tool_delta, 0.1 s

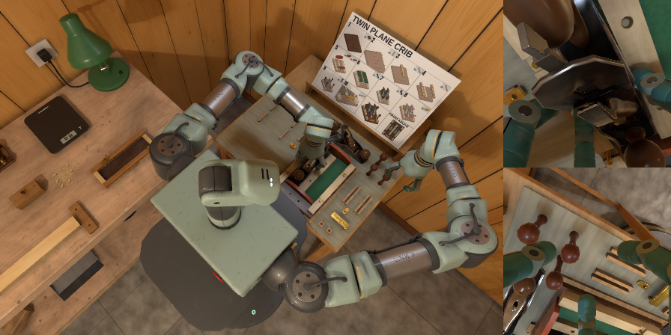R 505 1009 389, 0 100 0, -71 0 -71, 61, tips 0 -38 147, 33 19 147, -33 19 147. L 209 1092 494, 2 100 0, 73 -1 -69, 34, tips 0 50 148, 9 -8 147, -9 -9 148. Base. Camera 1153, 0 92 39, 100 0 0

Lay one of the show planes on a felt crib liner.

R500500500500500500500t500499500i500500500m500500500 L500499503499500500485t500469493i491520490m509520490 B500500500
